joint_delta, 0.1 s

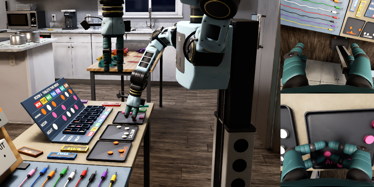R joints 76 80 -122 133 -141 58 -8, 313 -289 8, 20 -4 -98, -18 -98 0, 5, tips 19 -11 107, 19 10 107, -19 13 108, -19 -13 108. L joints 3 125 20 116 -49 93 -58, 358 312 400, 0 0 -100, 0 -100 0, 112, tips 19 66 131, 19 -66 131, -19 -66 131, -19 66 131. Torso joints 734. Base. Camera 318 1277 572, -3 -96 -26, -100 4 -1

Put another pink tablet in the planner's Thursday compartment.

R524508521507545520470499t500500500i500500500m500498498r500502499 B500500500
